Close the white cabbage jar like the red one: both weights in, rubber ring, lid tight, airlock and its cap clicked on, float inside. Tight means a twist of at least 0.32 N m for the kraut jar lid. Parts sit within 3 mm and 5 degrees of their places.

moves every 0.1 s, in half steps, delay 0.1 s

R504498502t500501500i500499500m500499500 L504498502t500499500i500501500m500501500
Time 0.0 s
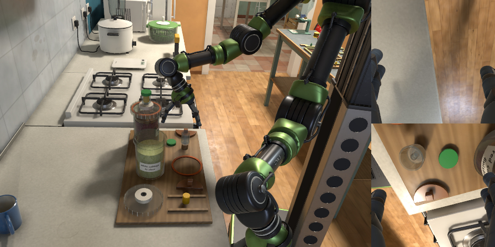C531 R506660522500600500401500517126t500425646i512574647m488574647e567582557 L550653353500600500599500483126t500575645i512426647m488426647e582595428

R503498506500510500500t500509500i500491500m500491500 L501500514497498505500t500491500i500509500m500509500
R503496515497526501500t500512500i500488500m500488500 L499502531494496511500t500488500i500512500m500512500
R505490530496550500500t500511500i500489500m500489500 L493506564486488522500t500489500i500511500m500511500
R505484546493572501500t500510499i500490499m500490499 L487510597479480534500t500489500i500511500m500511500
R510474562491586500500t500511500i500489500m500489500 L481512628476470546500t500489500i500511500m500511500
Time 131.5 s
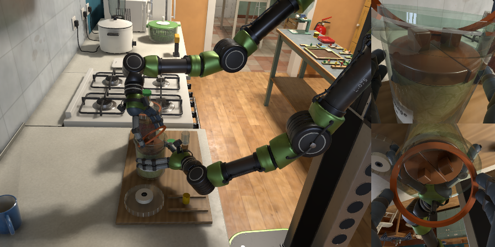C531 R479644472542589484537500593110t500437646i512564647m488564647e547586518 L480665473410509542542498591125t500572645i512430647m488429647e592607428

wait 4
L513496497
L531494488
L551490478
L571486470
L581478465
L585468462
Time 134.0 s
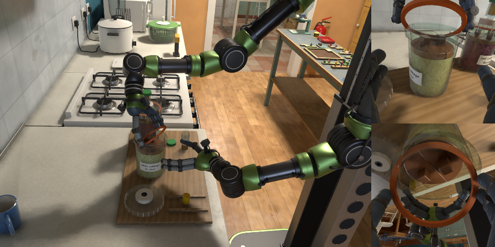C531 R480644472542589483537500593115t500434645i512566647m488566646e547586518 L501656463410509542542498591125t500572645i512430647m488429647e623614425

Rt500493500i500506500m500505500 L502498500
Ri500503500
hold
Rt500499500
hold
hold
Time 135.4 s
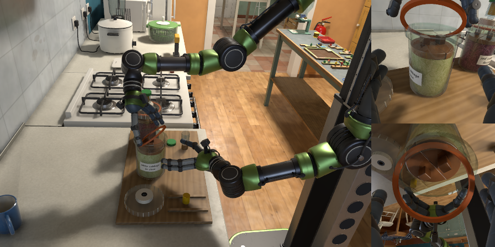C531 R478641473542589483537500593126t500426645i512572647m488572646e546585518 L501656463410509542542498591125t500572645i512430647m488429647e623614425

R480450510
R488466508
hold
R502492502500500498500
hold
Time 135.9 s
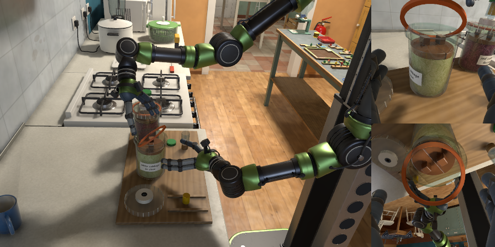C531 R474632474542589483537500593126t500426645i512572647m488572646e542581519 L501656463410509542542498591125t500572645i512430647m488429647e623614425

hold
hold
R496494497496486507500t500505500i500496499m500495500
R491492494492470517500t500513500i500489499m500487500
R482486490488448528500t500513500i500489500m500488500
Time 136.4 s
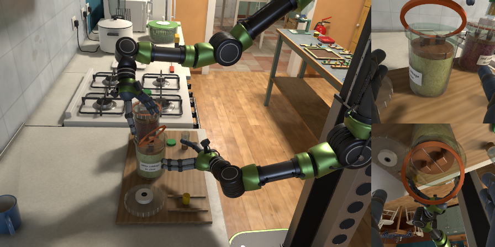C531 R474632474542589483536500593126t500427645i512570647m488571647e541580519 L501656463410509542542498591125t500572645i512430647m488429647e623614425

R474484489486432538500t500512500i500488500m500488500
R468480487483422543500t500512500i500487500m500488500
R466480485481416545500t500512500i500488500m500488500
R466478487481414545500t500512500i500488500m500488500
R468480487480414547500t500512500i500488500m500488500
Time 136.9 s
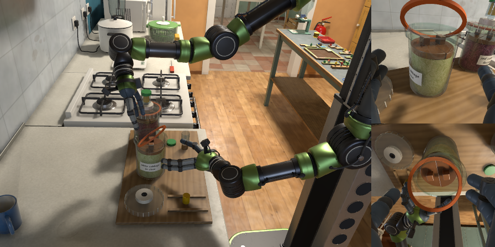C531 R468629472526596490492513599086t500448645i512551646m488551647e537573516 L501656463410509542542498591125t500572645i512430647m488429647e623614425

R468480487480414547500t500512500i500488500m500488500
R470480488480414547500t500512500i500488500m500488500
R470478488482414547500t500512500i500488500m500488500
R471480490482414547500t500512500i500488500m500488500
R471482490485414546500t500512500i500488500m500488500
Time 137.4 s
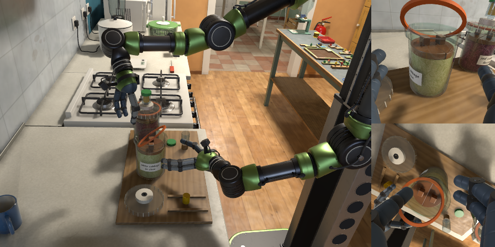C531 R460626470501599485435512575051t500466646i512534647m488533647e532565513 L501656463410509542542498591125t500572645i512430647m488429647e623614425

R473482491485412546500t500504499i500497499m500497499
R477482491485412546500t500515495i500488497m500488497
R479484492485412546500t500503500i500498500m500498500
R485486495487412544500t500514496i500489498m500489498
R489486496487410542500t500496502i500501501m500501501
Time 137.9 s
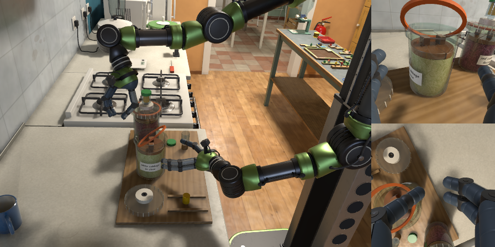C531 R454623467484594469403491524021t500482643i512520645m488520645e529558512 L501656463410509542542498591125t500572645i512430647m488429647e623614425

R496486497490408541500t500505499i500495499m500495499
R504488499490408537500t500493503i500504502m500504502
R516492501492406531500m500503501
R524496503492404527500i500503501
R532500504493404525500
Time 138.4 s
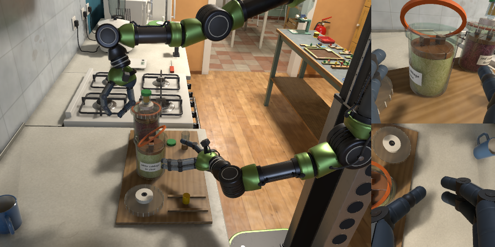C531 R452621466484586451412465467022t500480645i512520646m488519646e528556511 L501656463410509542542498591125t500572645i512430647m488429647e623614425

R538502504492402521500
R544506505492402519500
R550506504491402516500
R554510505489402516500
R556510505487402514500
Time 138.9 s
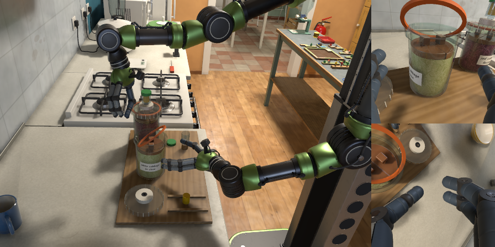C531 R459621467508582443456452424025t500478646i512521646m488521646e530558510 L501656463410509542542498591125t500572645i512430647m488429647e623614425

R558512506487402514500
R558512504487402512500
R560514504487402512500
R561514502487400512500
R560516504486402509500
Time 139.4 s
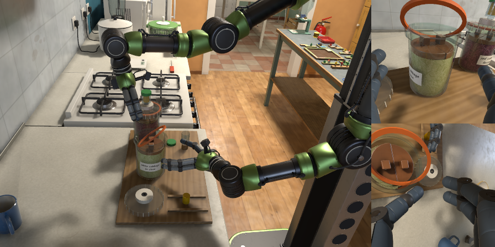C531 R470624467537579451515443419025t500478646i512521646m488521646e535567508 L501656463410509542542498591125t500572645i512430647m488429647e623614425

R559514502486404509500
R551512502489418506500
R540508502493436507500
R526506503495460503500
hold
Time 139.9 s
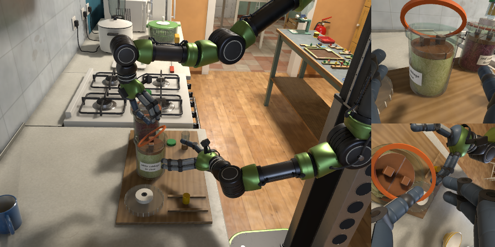C531 R480627468556579473560440448025t500478646i512521646m488521646e541575506 L501656463410509542542498591125t500572645i512430647m488429647e623614425

hold
R504498501
hold
hold
R513510498
R522524494498500500500
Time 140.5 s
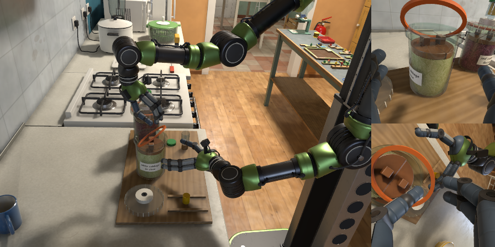C531 R482627468557579477565439454025t500478646i512521646m488521646e542576505 L501656463410509542542498591125t500572645i512430647m488429647e623614425

R530536492498500498500
R533540490
R530536492
R526530493
R517518495
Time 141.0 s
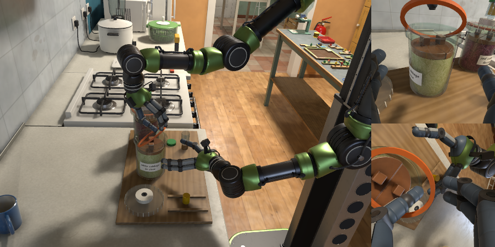C531 R487633467558578477565439455025t500478646i512521646m488521646e545580506 L501656463410509542542498591125t500572645i512430647m488429647e623614425

hold
hold
R504500501
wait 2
Rt500505500i500496500m500496500
Rm500495500
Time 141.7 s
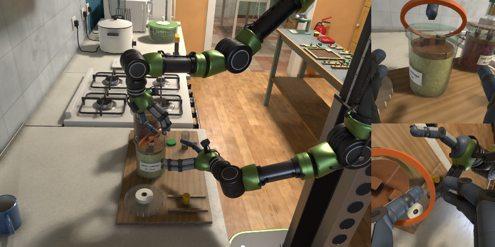C531 R488636466558578477565438455025t500478646i512521646m488521646e547582506 L501656463410509542542498591125t500572645i512430647m488429647e623614425

Rt500506500i500496500
Rt500506500i500495500m500495500
Rt500506500m500495500
Rt500506500i500495500m500495500
Rt500506500i500495500m500495500
